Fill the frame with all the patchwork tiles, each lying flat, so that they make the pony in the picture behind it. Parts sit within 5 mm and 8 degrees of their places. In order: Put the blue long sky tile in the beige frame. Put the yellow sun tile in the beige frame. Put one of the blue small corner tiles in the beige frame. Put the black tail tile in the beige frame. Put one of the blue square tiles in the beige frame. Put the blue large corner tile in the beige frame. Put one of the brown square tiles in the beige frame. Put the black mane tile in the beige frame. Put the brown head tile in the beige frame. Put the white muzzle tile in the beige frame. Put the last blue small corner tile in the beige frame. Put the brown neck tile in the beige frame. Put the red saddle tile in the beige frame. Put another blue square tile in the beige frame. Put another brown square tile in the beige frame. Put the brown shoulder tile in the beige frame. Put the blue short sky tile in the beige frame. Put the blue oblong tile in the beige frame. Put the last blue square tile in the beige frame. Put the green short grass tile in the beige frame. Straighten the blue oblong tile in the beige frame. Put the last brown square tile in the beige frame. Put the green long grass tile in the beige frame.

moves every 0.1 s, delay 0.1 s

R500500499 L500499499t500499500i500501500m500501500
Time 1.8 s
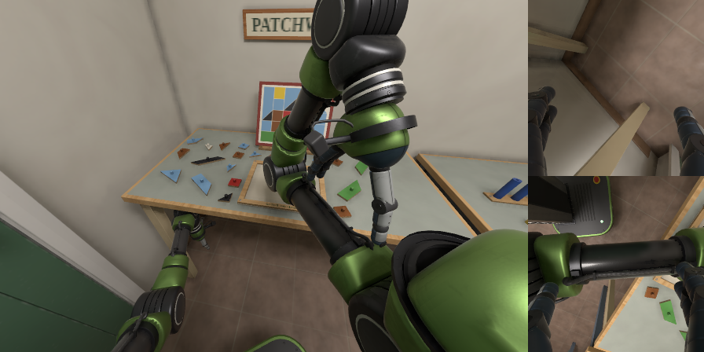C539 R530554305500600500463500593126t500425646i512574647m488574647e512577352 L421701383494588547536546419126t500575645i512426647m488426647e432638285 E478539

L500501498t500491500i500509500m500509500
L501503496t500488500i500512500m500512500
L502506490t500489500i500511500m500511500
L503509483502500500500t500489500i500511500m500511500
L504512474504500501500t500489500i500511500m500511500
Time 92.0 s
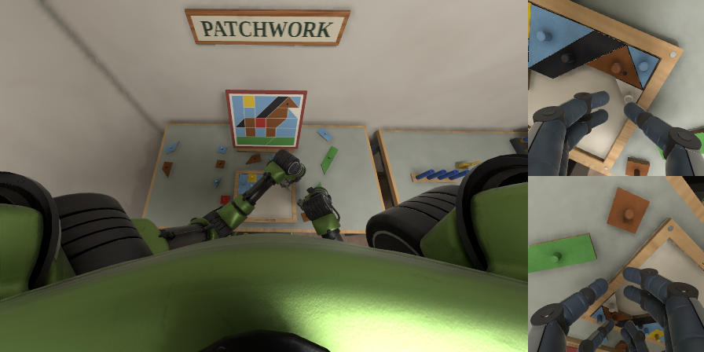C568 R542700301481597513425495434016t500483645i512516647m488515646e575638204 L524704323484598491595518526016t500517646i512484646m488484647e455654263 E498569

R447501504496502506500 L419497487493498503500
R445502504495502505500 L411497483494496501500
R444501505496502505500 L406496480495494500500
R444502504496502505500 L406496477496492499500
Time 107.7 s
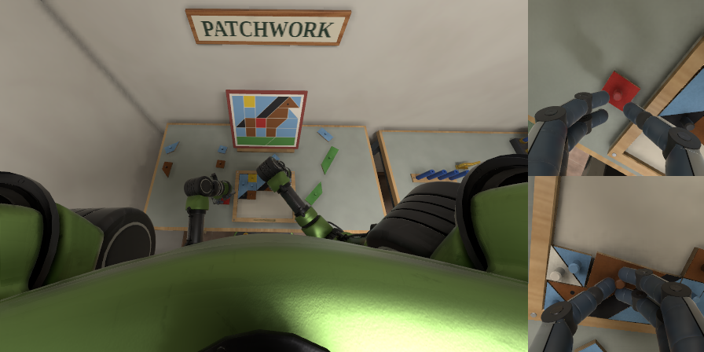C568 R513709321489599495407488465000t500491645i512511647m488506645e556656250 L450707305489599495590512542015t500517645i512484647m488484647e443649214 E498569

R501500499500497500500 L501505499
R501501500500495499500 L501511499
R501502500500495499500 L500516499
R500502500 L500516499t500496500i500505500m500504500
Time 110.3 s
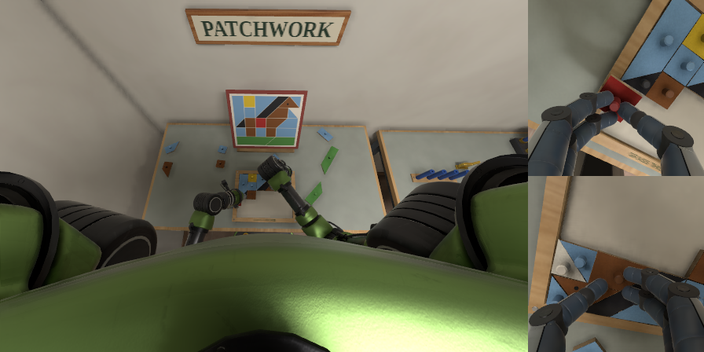C568 R514708323490599495409489461017t500482645i512517646m488514646e555656250 L469704300500599514590494543001t500510645i512489647m488495645e430642202 E498569

R540475461500518501500 L547505501510501483500
R552488449500523501500t500501500 L556505524505501487500
R558499443500526501500 L556505537493500500500
R557503445500527500500 L546507535481499514500
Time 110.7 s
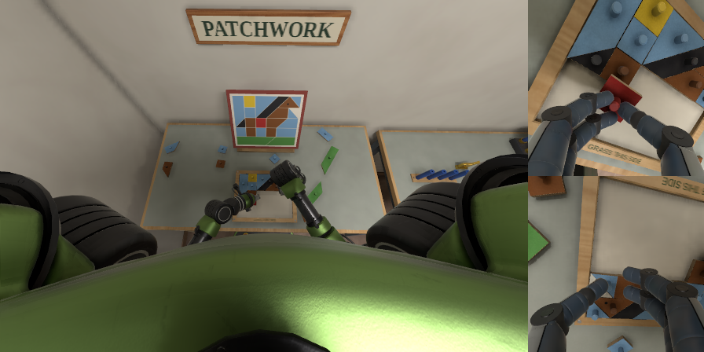C568 R528700310487599498403487480016t500483645i512516647m488515646e563654240 L486706303517596523588474540001t500510645i512489647m488495645e419641206 E498569

R554505446500529500500 L530507526477497523500
R551506445500532500500 L515507516479497524500
R542509452500529500500 L505505507485498517500
R528513466499521499500 L501503501492499509500
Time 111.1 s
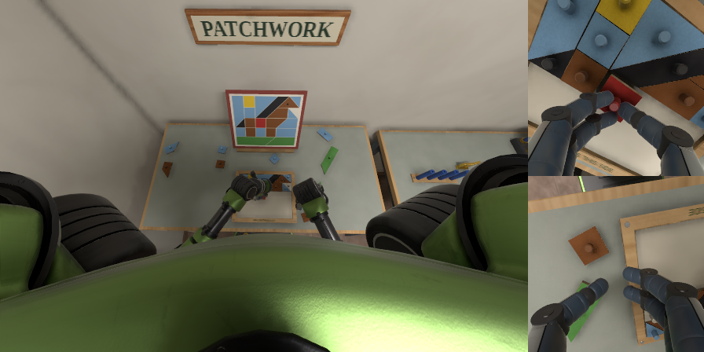C568 R545702291487599502402486514015t500483645i512516647m488515646e569646216 L495709310494600499589505544001t500510645i512489647m488495645e428653231 E498569

R514515482499511499500 L499501499497500504500
R505515492
R501510498
R500506500500500499500
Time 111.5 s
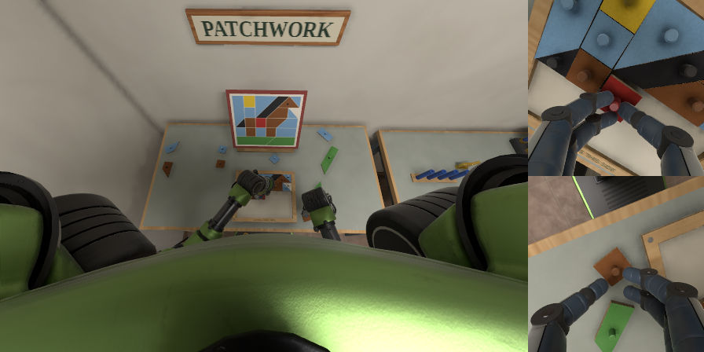C568 R551707286488599504405487528015t500483645i512516647m488515646e568642207 L495709310489599495589512544001t500510645i512489647m488495645e432655238 E498569

R500502500
hold
hold
hold
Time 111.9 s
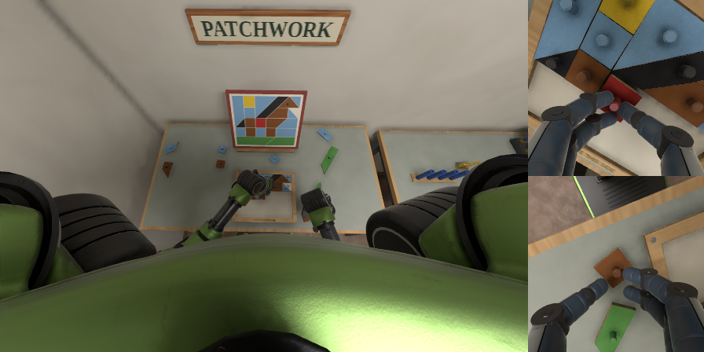C568 R551708285488599504405488528015t500483645i512516647m488515646e568642207 L495709310489599495589513544001t500510645i512489647m488495645e432655237 E498569

hold
R499500501 L499500500
hold
hold
hold
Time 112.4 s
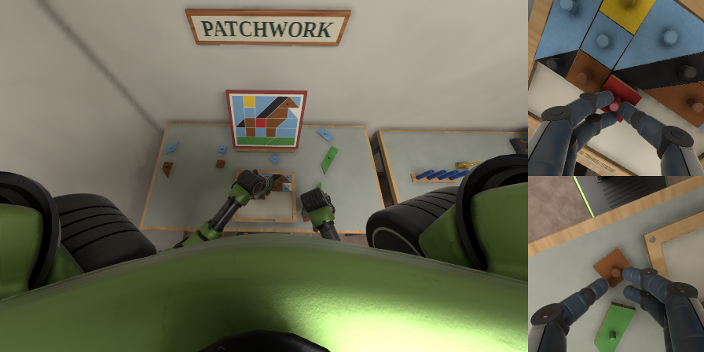C568 R551708286488599504405488528015t500483645i512516647m488515646e568642207 L495709310489599495589512544001t500510645i512489647m488495645e432655237 E498569

L499501500500498500500
L499503500501497500500
L499505500
L500506500
L499506500
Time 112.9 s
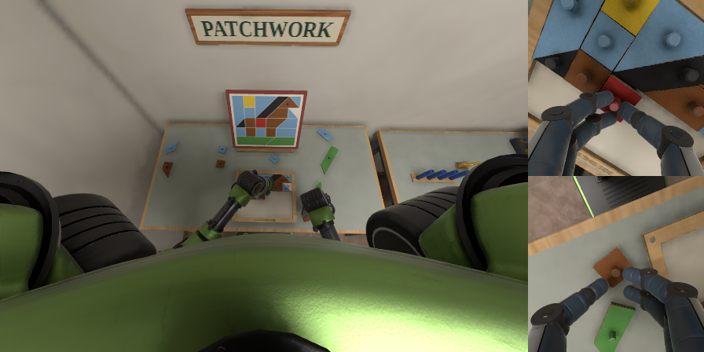C568 R551708286488599504405488528015t500483645i512516647m488515646e568642207 L495710310489599495588512546001t500510645i512489647m488495645e432655237 E498569

L498506501
hold
hold
hold
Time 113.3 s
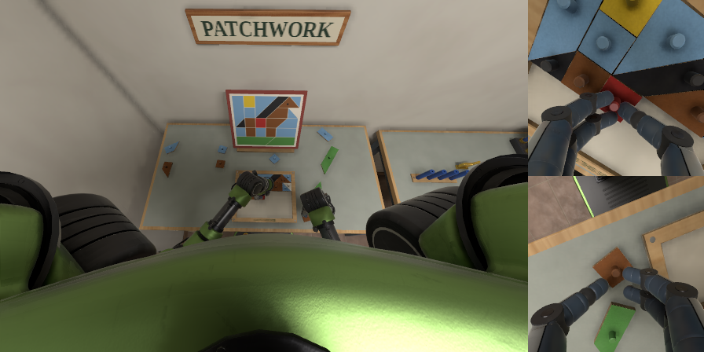C568 R551708286488599504405488528015t500483645i512516647m488515646e568642207 L494712311489599495588512547001t500510645i512489647m488495645e432655237 E498569

hold
L500501500t500498500i500504499
Lt500500501i500501500
L500502500t500501500i500498500m500498500
Lt500503499i500497499m500497500
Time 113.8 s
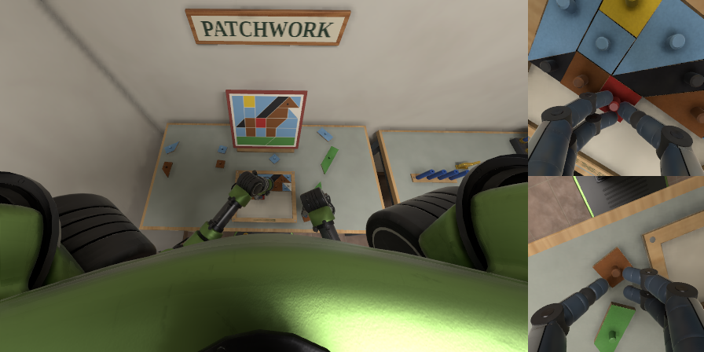C568 R551708286488599504405488528015t500483645i512516647m488515646e568642207 L494712311489599495588512547002t500510646i512488648m488495645e432655237 E498569

L499500500t500505499i500496499m500495500
L499498500t500507501i500496500m500493501
L500491500t500507501i500498500m500493501
L501485502m500494501
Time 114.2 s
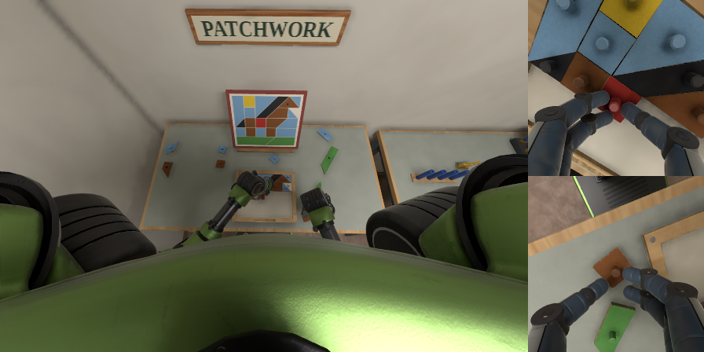C568 R551708286488599504405488528015t500483645i512516647m488515646e568642207 L494712311489599495588512547012t500515645i512484647m488489645e432655237 E498569

L505478514500502500500t500501501
L511477529500504500500t500499500i500501499
L519481552500507500500
L526490569499509500500
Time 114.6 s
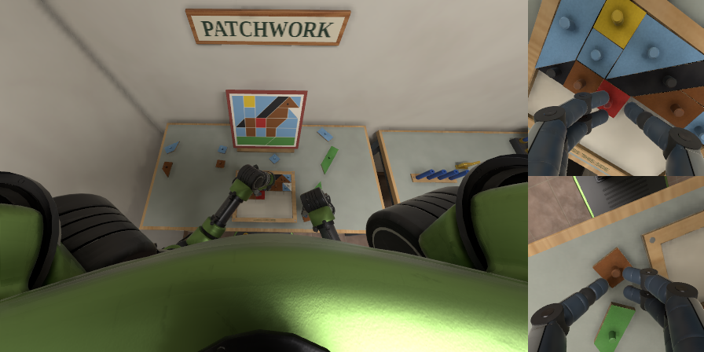C568 R551708286488599504405488528015t500483645i512516647m488515646e568642208 L496706315489599496589512545016t500518646i512484647m488485646e435655240 E498569

L529496581499510500500
L531498585499511500500
L530500583500511500500
L527502576500510499500
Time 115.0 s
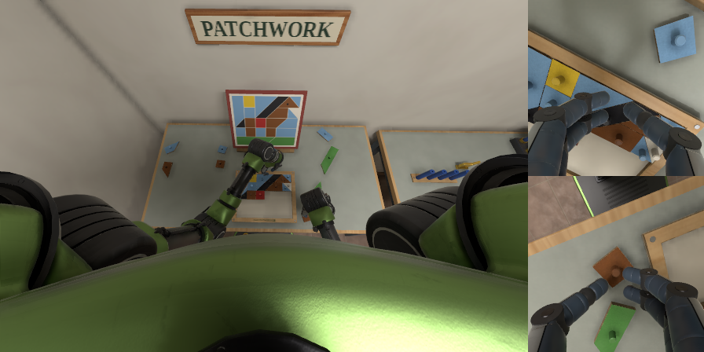C568 R551708286488599504405488528015t500483645i512516647m488515646e568642207 L506704343488599495593513533015t500517645i512485646m488485646e450655262 E498569

L519505556501508499500
L512507534
L505508514
L501507504
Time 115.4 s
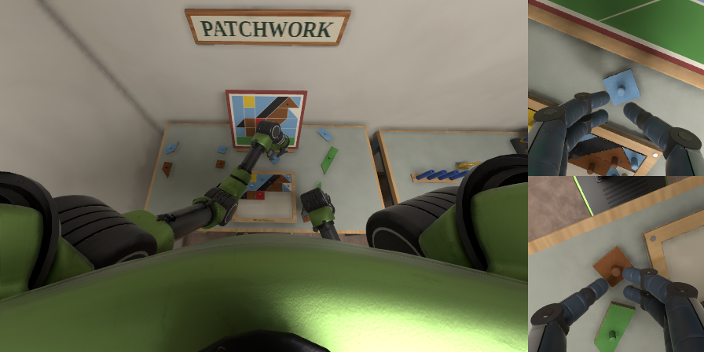C568 R551708285488599503405488528015t500483645i512516647m488515646e568642207 L512706361488599496596513525015t500517645i512485646m488485646e460648282 E498569

hold
R499499499
hold
hold
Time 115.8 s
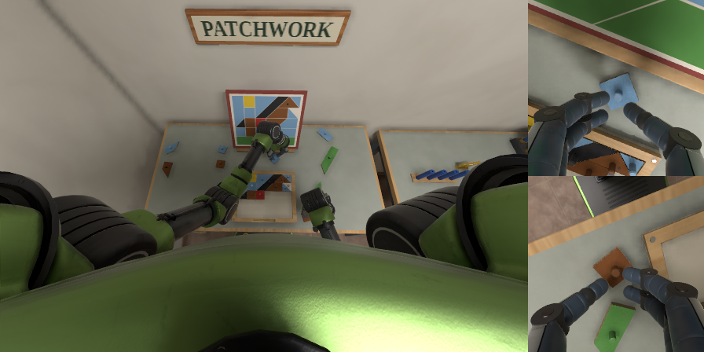C568 R551708285488599504405488528015t500483645i512516647m488515646e568642207 L513708362488599497596512525015t500517645i512485646m488485646e461647284 E498569

L500505499
L500510498
L500515498
L499516498t500496500i500503500m500503500
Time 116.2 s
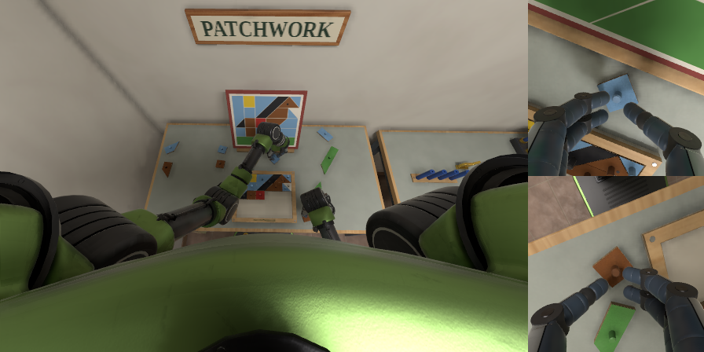C568 R551708285488599504405488528015t500483645i512516647m488515646e568642207 L513710362488599497596512525015t500517645i512485646m488485646e461647283 E498569

L500513499i500504500m500504500
L500510499t500496500i500504500
Lt500496500i500504500m500504500
Lt500496500i500504500m500504500
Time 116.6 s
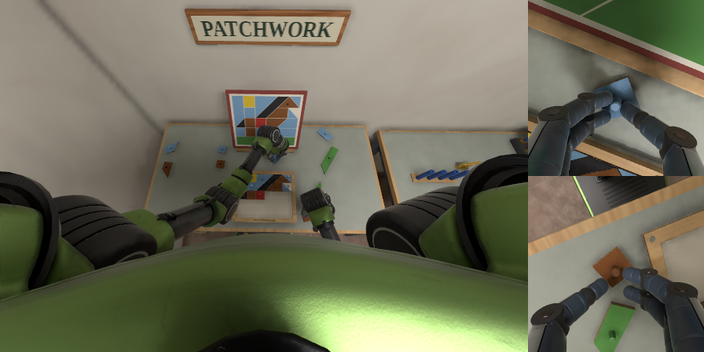C568 R551708285488599503405488528015t500483645i512516647m488515646e568642207 L513714362488599497596512525008t500513645i512488646m488488646e461647284 E498569

Lt500501500i500499500m500504500
Lm500504500
Lm500504500
Lt500499500i500502499m500500499
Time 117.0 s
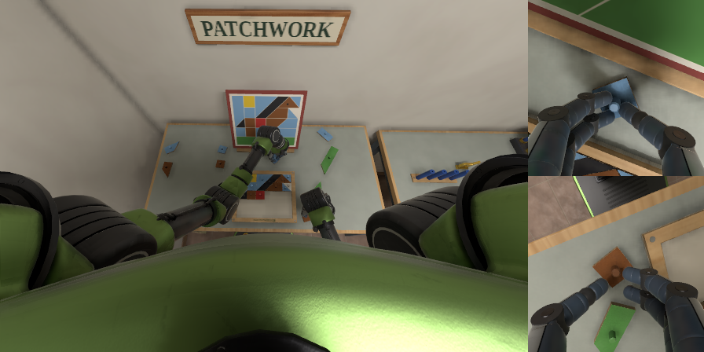C568 R551708286488599504405488528015t500483645i512516647m488515646e568642207 L513714362488599497596512525005t500512645i512487647m488493646e461647284 E498569

Lt500496499i500505499m500501499
Lm500501499
L498495499
L498485498
L496474495500502500500
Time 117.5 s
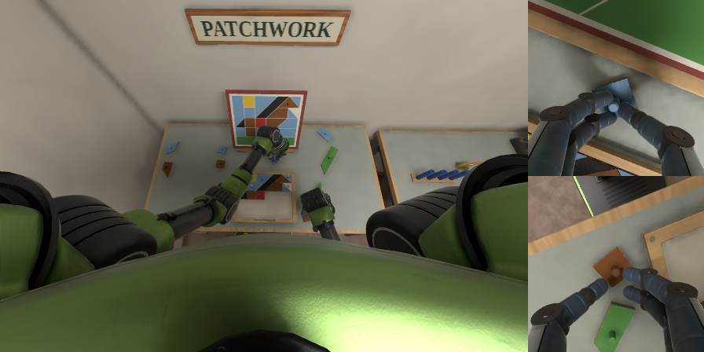C568 R551708285488599503405488528015t500483645i512516647m488515646e568642207 L513714362488599497596512525002t500510644i512488647m488494645e461647284 E498569

L492465488500504500500t500499500m500499501
L483468473500509500500
L471479455500515500500m500499500
L460491439500520500500t500497499m500501500
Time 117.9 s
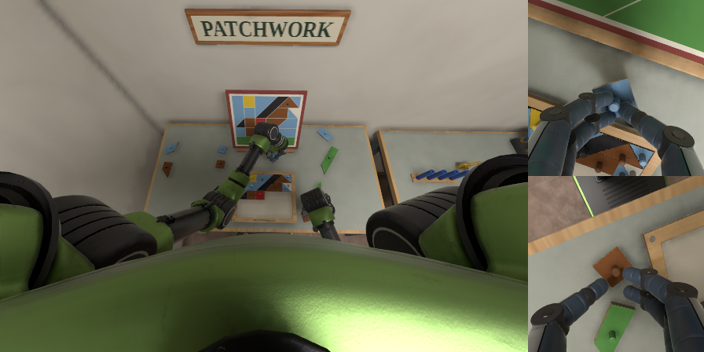C568 R551708285488599503405488528015t500483645i512516647m488515646e568642207 L510704357488599498597512519003t500511645i512488647m488493646e458649280 E498569

L452497429499524500500
L449499425499526500500m500501500
L448500424499526501500t500497499i500504499m500502499
L449500423499526501500t500496499
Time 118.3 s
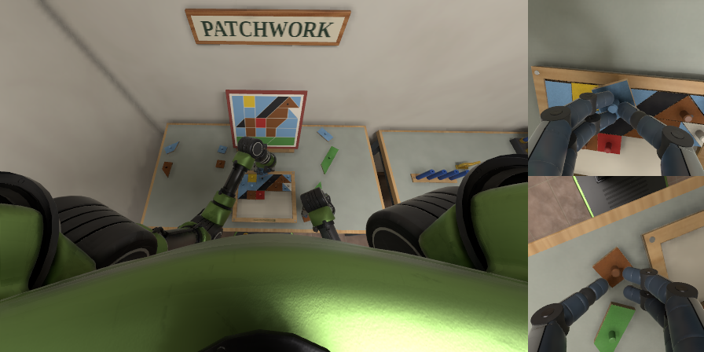C568 R551708286488599504405488528015t500483645i512516647m488515646e568642207 L494702334489599502599511492001t500510645i512489647m488494646e447655261 E498569

L449500423499526501500
L452502427499525500500i500505498
L457506436499523500500
L468510451499517500500
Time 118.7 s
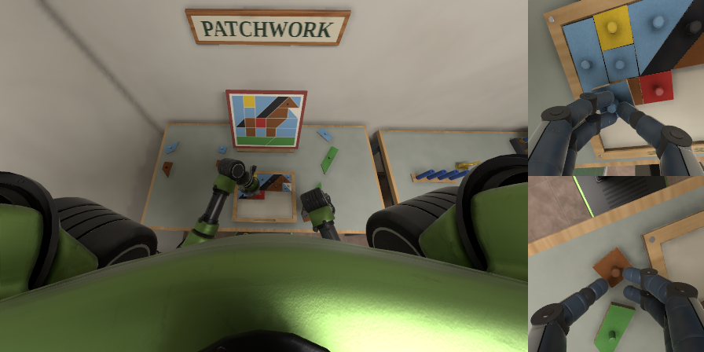C568 R551708286488599504405488528015t500483645i512516647m488515646e568642207 L478702310489599505592512464000t500509645i512489647m488495645e437655236 E498569

L480515469499511501500
L490516484
L496515494t500498499i500504498m500500501
L498511499
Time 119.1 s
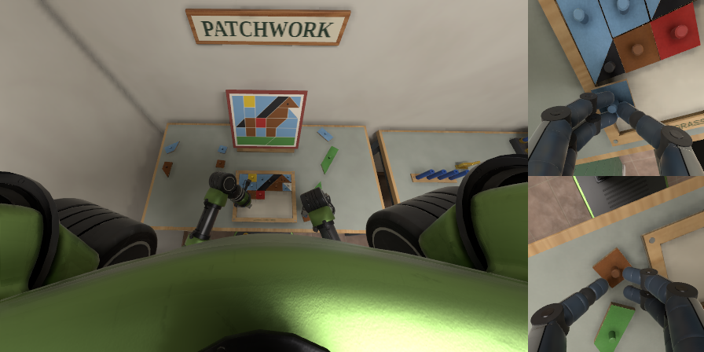C568 R551707286488599504405488528015t500483645i512516647m488515646e568642208 L471707299490599506587512452000t500509645i512489647m488495645e433652224 E498569

Li500504499
Lm500501499
hold
hold
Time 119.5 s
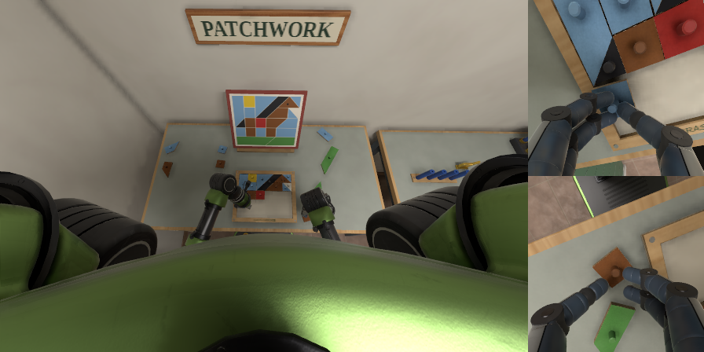C568 R551708286488599504405488528015t500483645i512516647m488515646e568642207 L471709299489599506587512452000t500509645i512489647m488495646e433652223 E498569

R499506501 L502500500501497499500
R499511501 L503501500501494499500
R499516502 L503501500501493499500
R499516501t500504500i500495500m500497501 L502502500501495499500
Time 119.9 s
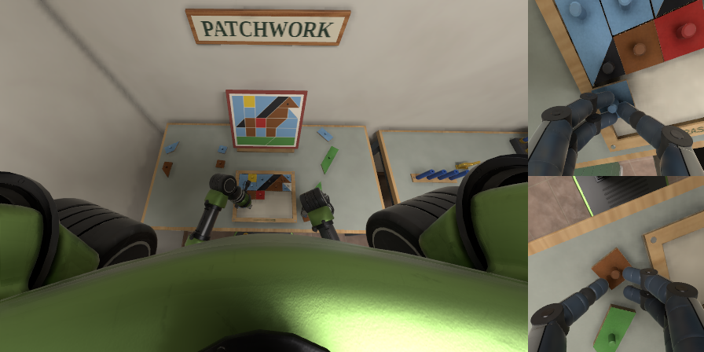C568 R551709286488599504405488528015t500483645i512516647m488515646e568642208 L471709299490599506588512455000t500509645i512489647m488495646e433651223 E498569

R500514501t500505500i500494500m500496501 L501504500
R500510500t500505500i500494500m500495500 L500506500
R500506500t500505500i500494500m500494500 L499506501m500499500
Rt500499500i500499500m500494500 L498505501
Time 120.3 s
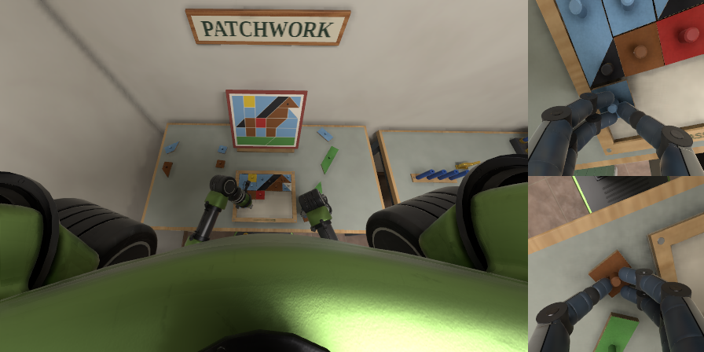C568 R551714286488599504405488528006t500488645i512511647m488511647e568643209 L472711299490599506590511459000t500509645i512489647m488495646e432651222 E498569

Rt500499500i500499499m500494500 L499503502
Rt500503499i500495498m500499499 L499502501
Rt500506498i500493497m500498498
Ri500493498 L500500500
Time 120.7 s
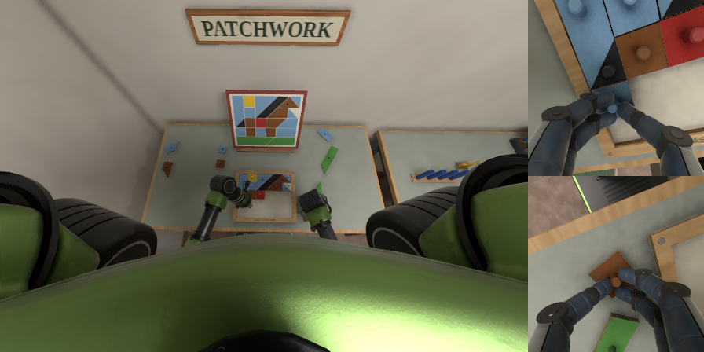C568 R551714286489599504405488528003t500488645i512511647m488506646e568643209 L471712300490599506590511459000t500509645i512489647m488494646e433651222 E498569

hold
Rt500504499
R500495499 L500500500t500499500i500502499
R500485499501500501500 L500501500t500501500i500501500
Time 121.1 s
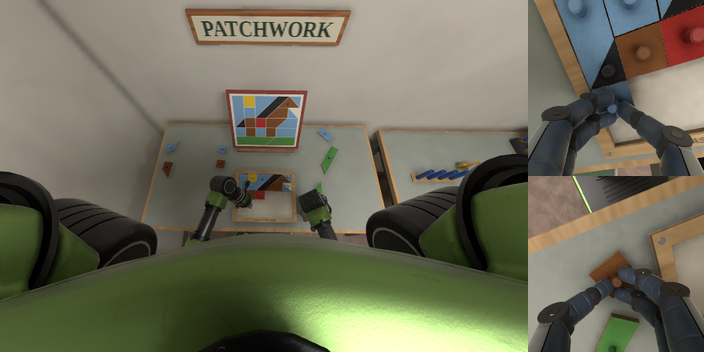C568 R551714286488599504405488528001t500489645i512511647m488505645e568643209 L471712300490599506590511459000t500509645i512489647m488494646e433651222 E498569

R497474500502499501500 L500502500t500502500i500498500m500498500
R493466501505496502500 Lt500503500i500497500m500497500
R482469503506489502500 Lt500504500i500496500m500495500
R469479506507481503500 L500499500t500506501i500495500m500492501
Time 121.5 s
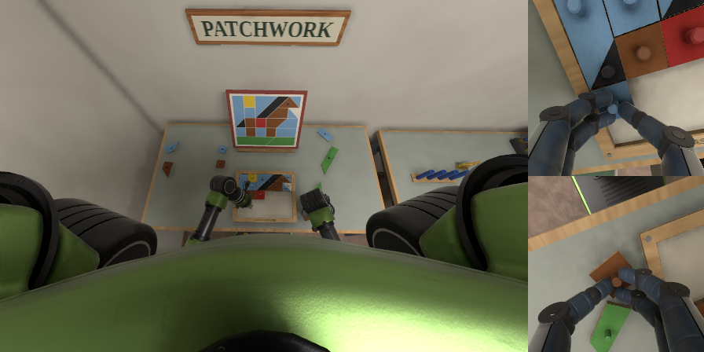C568 R549706287487599507404486525001t500489645i512511648m488505645e569642207 L471712300490599506590511458004t500511645i512487647m488493645e433651222 E498569

R454490510505473503500 L500495500t500507501i500497500m500493501
R442497513504467503500 L500489500501500499500t500507501
R435499515503464502500 L498484500503501498500t500503500
R431499515502463502500 L493482500507503496500t500499500i500501499m500499500
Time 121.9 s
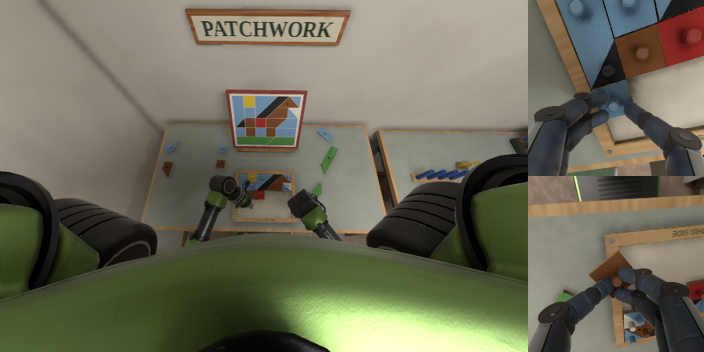C568 R534702290482598508402482494001t500489645i512511648m488505645e581643216 L471710300491599507590511459017t500518645i512484647m488485646e432651222 E498569

R429499515503462502500 L484487502512508495500m500499500
R428499514503462502500 L472497504518515496500
R427499514504462502500 L458504509521524500500
R426499514504462502500 L444508515521532507500
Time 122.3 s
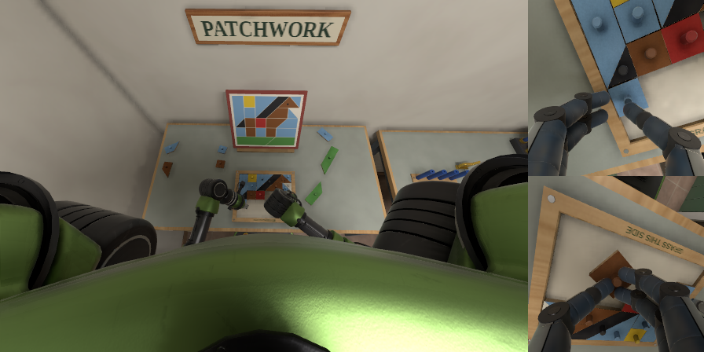C568 R510702295478598502414482452001t500489645i512511648m488505645e579650234 L466707301498597522586513450015t500517645i512485646m488484646e434649215 E498569

R429501514503465500500 L434506521517539515500
R436505513501470497500 L427504525511543521500
R451509511499478493500 L423501530505544525500
R468514507497487490500 L421500534500543526500
